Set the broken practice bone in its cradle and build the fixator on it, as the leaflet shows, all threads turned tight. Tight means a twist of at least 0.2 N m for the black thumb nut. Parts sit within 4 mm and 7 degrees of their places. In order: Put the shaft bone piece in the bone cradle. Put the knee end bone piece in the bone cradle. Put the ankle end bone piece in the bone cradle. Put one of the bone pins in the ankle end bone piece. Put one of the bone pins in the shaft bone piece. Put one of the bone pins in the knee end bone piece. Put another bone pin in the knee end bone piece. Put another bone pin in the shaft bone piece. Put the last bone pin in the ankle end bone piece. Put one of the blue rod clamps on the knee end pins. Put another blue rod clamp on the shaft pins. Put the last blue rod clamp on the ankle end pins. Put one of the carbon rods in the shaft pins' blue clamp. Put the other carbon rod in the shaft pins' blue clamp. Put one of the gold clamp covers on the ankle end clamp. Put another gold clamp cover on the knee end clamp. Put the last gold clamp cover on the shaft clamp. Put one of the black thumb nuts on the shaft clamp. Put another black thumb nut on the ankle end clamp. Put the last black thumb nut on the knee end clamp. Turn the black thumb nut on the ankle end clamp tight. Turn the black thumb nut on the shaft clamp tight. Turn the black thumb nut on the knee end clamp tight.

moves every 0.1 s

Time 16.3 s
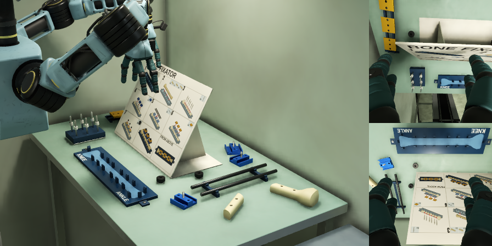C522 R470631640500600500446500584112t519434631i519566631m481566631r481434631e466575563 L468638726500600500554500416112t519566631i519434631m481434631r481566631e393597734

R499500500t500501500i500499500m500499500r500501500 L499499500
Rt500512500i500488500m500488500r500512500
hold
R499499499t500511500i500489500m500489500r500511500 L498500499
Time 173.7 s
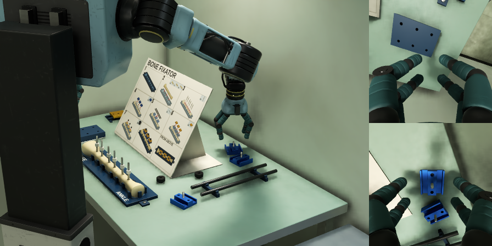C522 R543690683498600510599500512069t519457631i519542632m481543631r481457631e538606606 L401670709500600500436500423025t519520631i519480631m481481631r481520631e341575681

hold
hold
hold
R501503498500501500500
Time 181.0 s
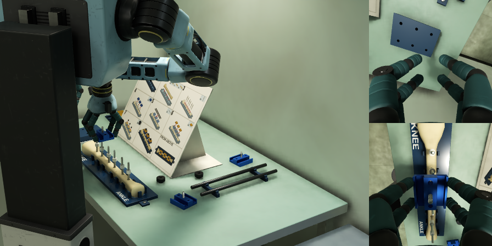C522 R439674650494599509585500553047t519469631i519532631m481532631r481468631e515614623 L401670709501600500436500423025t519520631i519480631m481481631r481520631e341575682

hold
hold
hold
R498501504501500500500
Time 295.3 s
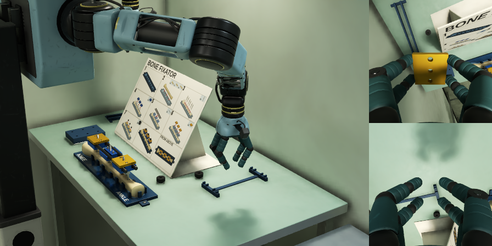C522 R534671592500600500405500468024t518480631i519521631m481520631r481480631e517575529 L457628740500600501514501401047t519531630i519468631m481468631r481531631e382570722

L533506436499523499500
L527510433499524499500
L520514432499524500500e526502500
L514518431499525500500e525503500
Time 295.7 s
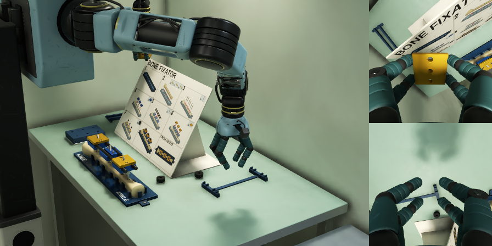C522 R534670592500600500405500468024t518480631i519521631m481520631r481480631e517575529 L467631718500600500487500401047t519531630i519468631m481468631r481531631e391570723

L506523432499525500500e523503500
L500526433499524499500
L493529434499524500500
L487531436499523500500
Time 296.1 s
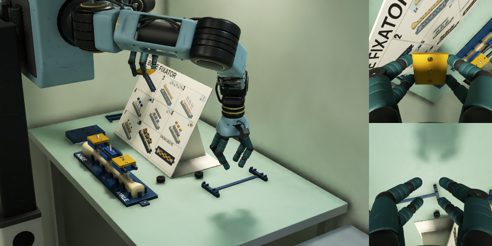C522 R534671592500600501405500468024t518480631i519521631m481520631r481480631e517575529 L469639696500600501459500409047t519531630i519468631m481468631r481531631e398572723

L481534438499522500500
L477535441499521499500
L473537443499520499500
L470537445499519500500
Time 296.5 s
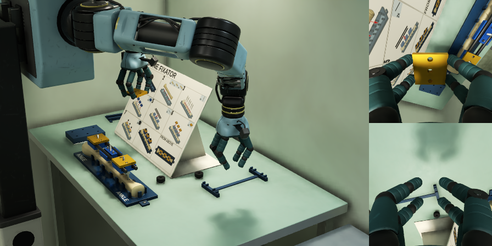C522 R534671592500600501405500468024t518480631i519521631m481520631r481480631e517575529 L462651676500600501438501422047t519531630i519468631m481468631r481531631e404577721

L466538448499518500500
L465538450499518500500
L463538453499517500500e519524490
L464536457499516500500
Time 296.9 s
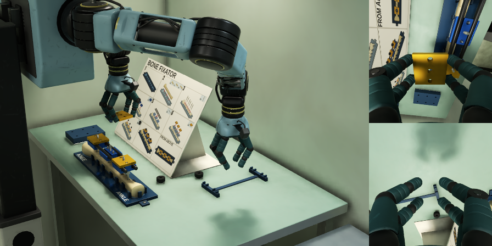C522 R534671592500600501405500468024t518480631i519521631m481520631r481480631e517575529 L451665659500600500423500436047t519531630i519468631m481468631r481531631e410586719

L468531464499513500500
L473524472499510500500
L483515482
hold
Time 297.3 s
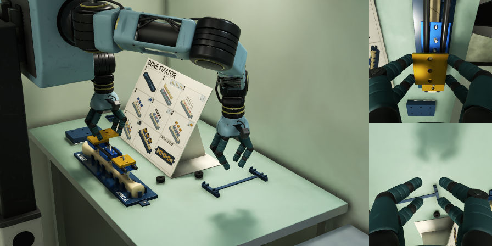C522 R534671592500600501405500468024t518480631i519521631m481520631r481480631e517575529 L442674648500600500415500447047t519531630i519468631m481468631r481531631e415593715

hold
L498500500
hold
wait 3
L498500501
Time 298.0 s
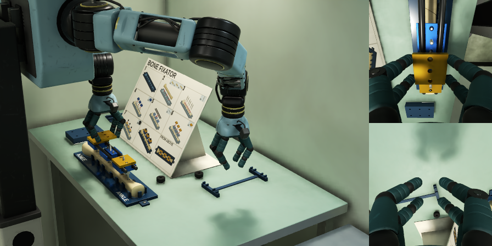C522 R534671592500600501405500468024t518480631i519521631m481520631r481480631e517575529 L441674648500600499415500447047t519531630i519468631m481468631r481531631e415593715

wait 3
L499500500
hold
hold
L501500495
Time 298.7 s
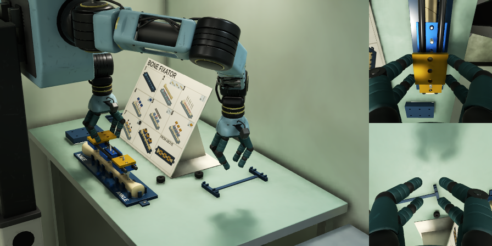C522 R534671592500600501405500468024t518480631i519521631m481520631r481480631e517575529 L441674648500600499415500447047t519531630i519468631m481468631r481531631e414593715

L504501490
L507501485501501499500
L508501483
L508501483
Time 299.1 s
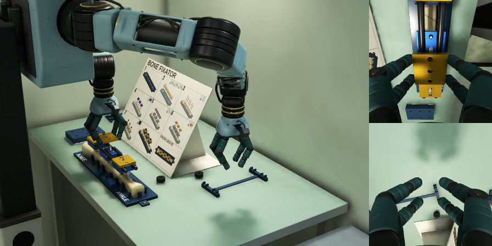C522 R534671592500600501405500468024t518480631i519521631m481520631r481480631e517575529 L443675644500600500415500448047t519531630i519468631m481468631r481531631e419596712

L507501484
L505502488
L504502491
L502502496
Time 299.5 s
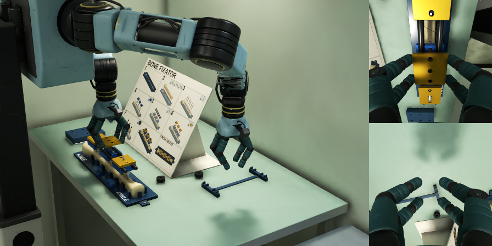C522 R534671592500600501405500468024t518480631i519521631m481520631r481480631e517575529 L446676639500600501415501448047t519531630i519468631m481468631r481531631e423598709

L500502498
L499503500
L498503500
L498503500
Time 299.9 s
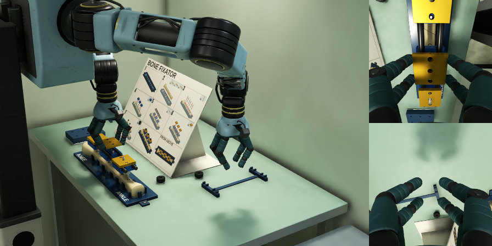C522 R534671592500600501405500468024t518480631i519521631m481520631r481480631e517575529 L446677639501600500415501448047t519531630i519468631m481468631r481531631e424598708

L499503500
L499504500
L499504500
hold
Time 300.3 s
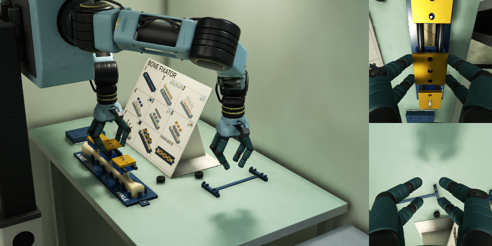C522 R534671592500600501405500468024t518480631i519521631m481520631r481480631e517575529 L446678639500600500415501448047t519531630i519468631m481468631r481531631e424599708

hold
hold
L499501500
L499503500
L499506500
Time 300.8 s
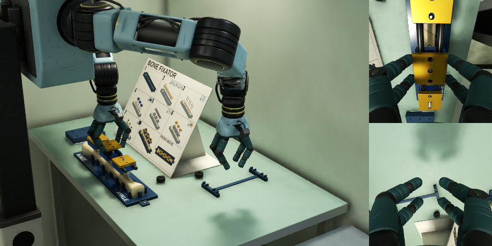C522 R534671592500600501405500468024t518480631i519521631m481520631r481480631e517575529 L446679639501600500415501448047t519531630i519468631m481468631r481531631e424599708

L499507501
L499507501
L500506500
L500505500
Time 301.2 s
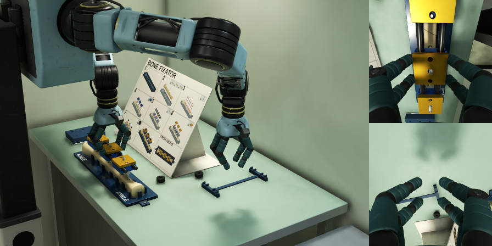C522 R534671592500600501405500468024t518480631i519521631m481520631r481480631e517575529 L446681639501600500415501448047t519531630i519468631m481468631r481531631e424600707

L499504500
hold
hold
R495490503500493500500t500494500i500505500m500506500r500494500 Lt500492499i500514498m500513498r500487498
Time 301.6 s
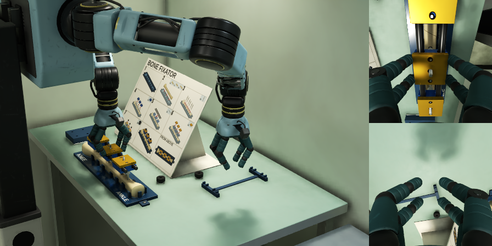C522 R534671592500600501405500468024t518480631i519521631m481520631r481480631e517575529 L446682639501600500415501448047t519531630i519468631m481468631r481531631e424601707

R490480506500485500500t500492500i500507500m500508500r500492500 Lt500497499i500505499m500505499r500496499
R484474510501476500500i500507500 Lt500501500i500499500m500499500r500501500
R479476512501469500500 Lt500503500i500497500m500497500r500503500
R476484514501463501500 Lt500505500i500495500m500495500r500505500
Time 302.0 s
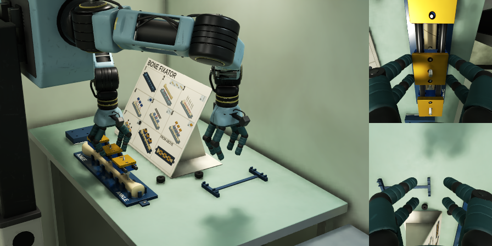C522 R529663595500600501418501443039t518472631i519528631m481528631r481472631e517572528 L446682639501600500415501448051t519533630i519466631m481466631r481533631e424601707

R475491515500460501500 L499499500t500510500i500490500m500490500r500511500
R474497515500459501500 L500492500i500492500m500492500r500509500
R474499515500459501500 L500484500t500505501i500495500m500495500r500506500
R474499515501459501500e506498517 L499475500501500500500r500502500
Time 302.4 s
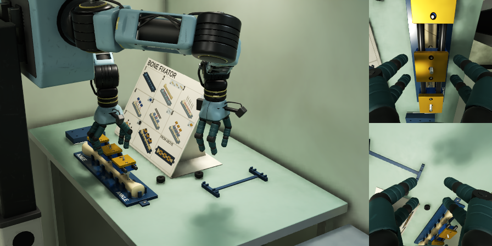C522 R521662600498600501453500412040t518472631i519528631m481528631r481472631e518572531 L446679639501600500415501448068t519542631i519458631m481458631r481542631e424600707

R474499515501459501500e506497518 L499467501
R474499515501459501500e506497520 L502455508
R474499515500459502500e506499521 L508446519
R473499516500459502500e506499523 L514446535
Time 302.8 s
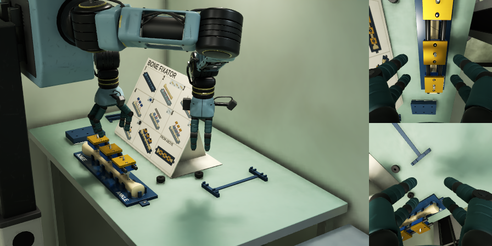C522 R513662605496600500499500400040t518472631i519528631m481528631r481472631e520571537 L448664642501600501415501448067t519542631i519458631m481458631r481542631e423593711

R474500516500459501500e505500525 L520453548
R474501516500459501500e505500525 L524463558
R474503516500459501500e504502527 L527472564
R473508515500459501500e503503530 L529482567
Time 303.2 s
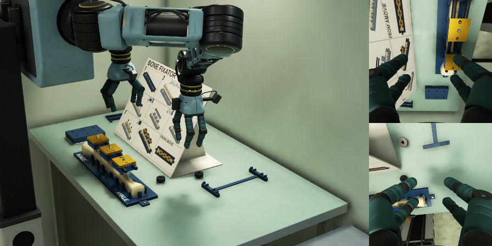C522 R504662611496600497545500411040t518472631i519528631m481528631r481472631e522571545 L456652662501600501415501448067t519542631i519458631m481458631r481542631e412580719

R473513515500459501500 L529490568500500500500
R474521514499459501500 L529496568
R475527515499459501500 L528498565
R475534515499459501500 L524499556
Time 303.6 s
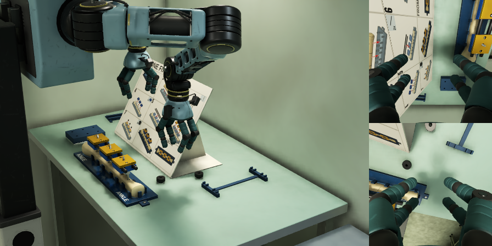C522 R496670616496600494581499442040t518472631i519528631m481528631r481472631e522574557 L466650684500600500415500448067t519542631i519458631m481458631r481542631e403577722

R474540515500459501500 L519499544
R474546514500460501500 L511500527
R475549513500462500500 L505500512
R479545511500467500500
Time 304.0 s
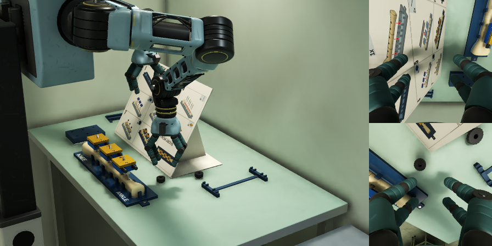C522 R488685621499600492599500484040t518472631i519528631m481528631r481472631e519583571 L471651693500600500415500448067t519542631i519458631m481458631r481542631e402576722

R483538508500474500500
R490524505500484500500
R495512501
hold
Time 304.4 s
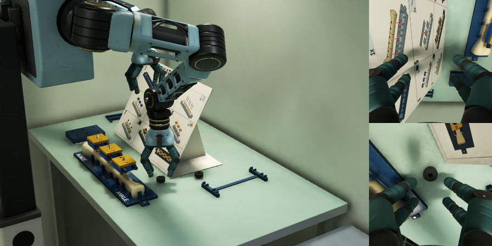C522 R484693623500600491600500503040t518472631i519528631m481528631r481472631e515589578 L471651694501600500415501448067t519542631i519458631m481458631r481542631e402576722

R500500499501500500500
hold
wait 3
R500499498 L500499498
hold
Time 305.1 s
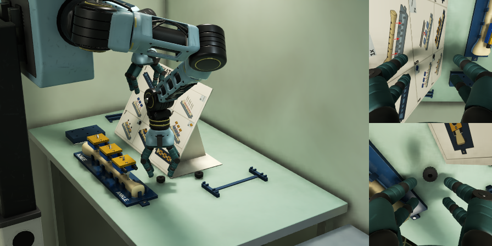C522 R484693623500600492600500503040t518472631i519528631m481528631r481472631e515589578 L471651693501600501415501448067t519542631i519458631m481458631r481542631e402576722

hold
hold
hold
R499504499
R499508499
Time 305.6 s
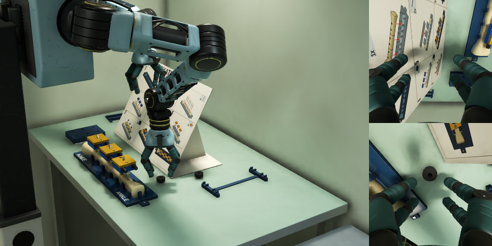C522 R485693623500600492600500503040t518472631i519528631m481528631r481472631e516589578 L471650693501600501415501448067t519542631i519458631m481458631r481542631e402576722

R499513498e496514498
R499515498e496517496
R499514498e496517495
R499513498e496516496
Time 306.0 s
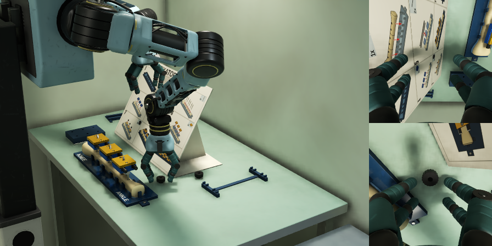C522 R484698623500600491600500503040t518472631i519528631m481528631r481472631e514594577 L471651693501600501415501448067t519542631i519458631m481458631r481542631e402576722

R500510499e496512498
R500507499
hold
hold
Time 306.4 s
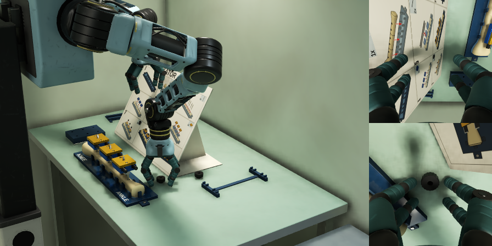C522 R484701623500600491600500503040t518472631i519528631m481528631r481472631e513597576 L471650693501600501415501448067t519542631i519458631m481458631r481542631e402576722

hold
Rt500506500i500494500m500494500r500506500
Rt500505500i500496500m500496500r500504500
Rt500508498i500488497m500488497r500512497
Rt500505500i500496500m500496500r500504500
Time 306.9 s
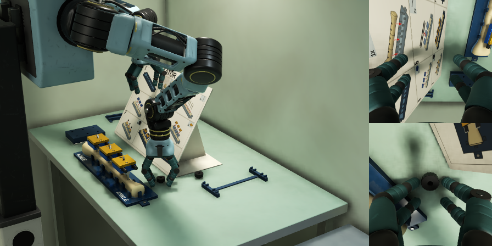C522 R484701623500600492600500503029t518478631i519523631m481523631r481477631e513597576 L471650693501600501415501448067t519542631i519458631m481458631r481542631e402576722

Rt500505500i500496500m500496500r500504500
Ri500498501m500498501r500502501
Rt500499500i500500501m500497501r500503501
Rt500504499i500495499m500495499r500505499
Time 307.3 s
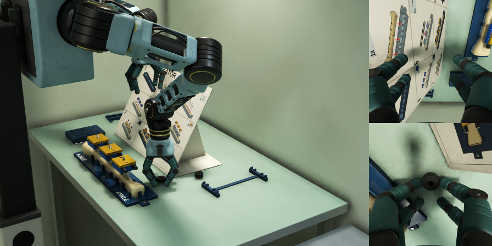C522 R484701623500600492600500503024t518481631i519520631m481518631r481482631e513597576 L471650693501600501415501448067t519542631i519458631m481458631r481542631e402576722

Rt500514495i500480493m500482493r500518493
Rt500522490i500469484m500471484r500529484
R499499499t500521490i500468483m500474485r500527485
R499495499t500520492i500470485m500484492r500516492
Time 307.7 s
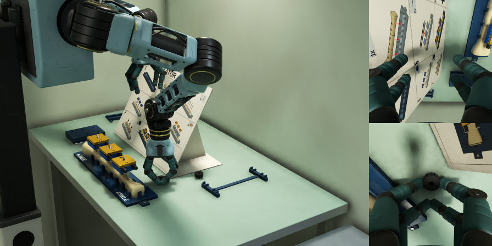C522 R484701623500600492600500503019t518484630i519519631m481505626r481495626e513597576 L471650693501600501415501448067t519542631i519458631m481458631r481542631e402576722

R499488499t500517494i500472487m500488494r500512494
R497474500500499500500t500516494i500474488m500489495r500511495
R492461501500497500500t500514495i500476490m500491496r500509496
R480450504500492500500t500513495i500479491m500494497r500506497
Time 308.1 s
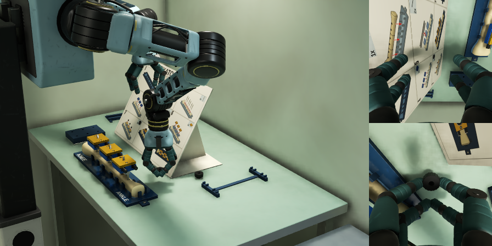C522 R483692623500600492600500505019t518484630i519519631m481506627r481494627e515593575 L471650693501600501415501448067t519542631i519458631m481458631r481542631e402576722

R468445507500486500500t500511496i500481493m500496498r500504498
R456446510499480500500t500510497i500483494m500497499r500503499
R448451512499477500500t500509497i500484494m500498499r500502499
R442461513499474500500i500485495m500499500r500501500
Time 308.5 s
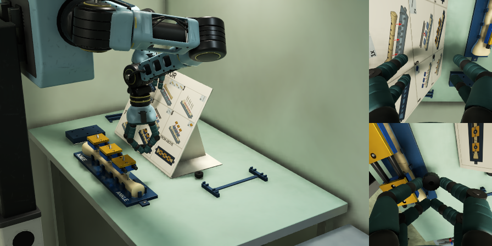C522 R469675627502600492596500527020t518483631i519519631m481507627r481494627e515585581 L471650693500600501415501448067t519542631i519458631m481458631r481542631e402576722

R440472514499473500500t500508498i500486495
R448489512500477500500m500501500r500499500
R459502508500482501500t500507498i500487496
R475507504500489501500i500488496m500501500r500499500
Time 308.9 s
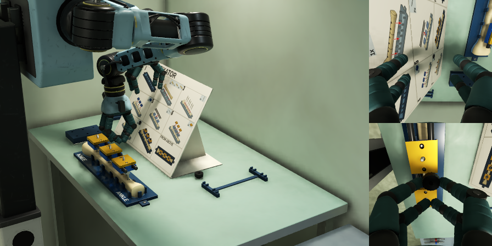C522 R453671631505600492586500550020t518483631i519519631m481508627r481492628e508584594 L470651693501600500415501448067t519542631i519458631m481458631r481542631e402576722

Rt500506498i500489497m500502501r500498501
hold
hold
hold
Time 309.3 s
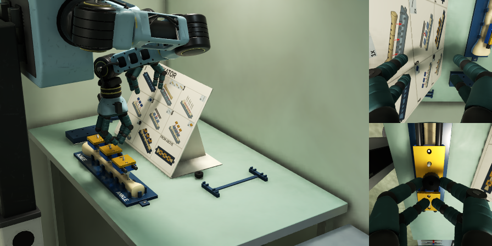C522 R451672632504600493585500553020t518483631i519519631m481509628r481491628e506586596 L471650693501600501415501448067t519542631i519458631m481458631r481542631e402576722

hold
R496502503502500501500i500490496
R493504506502500502500m500501500r500499500
R491505508503500503500
R492505507i500490497
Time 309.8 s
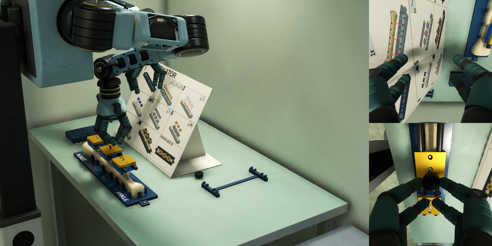C522 R449673634503600494585501553020t518483631i519520631m481510628r481490628e505587597 L471650693501600501415501448067t519542631i519458631m481458631r481542631e402576722

R495504504t500507498i500488496m500499499r500501499
R497504501t500508498i500486496m500497499r500503499
R499504500t500508497i500486495m500496499r500504499
R500503499
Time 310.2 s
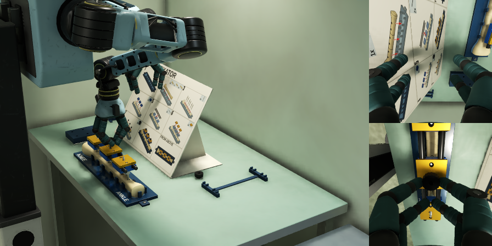C522 R448674635501600495585501553020t518483631i519519631m481508628r481492628e504588598 L471650693501600501415501448067t519542631i519458631m481458631r481542631e402576722

R500503499m500499500r500501500
R500503498t500507498i500488496m500501500r500499500
R500504498t500506498i500489496r500498500
R499503498m500502500
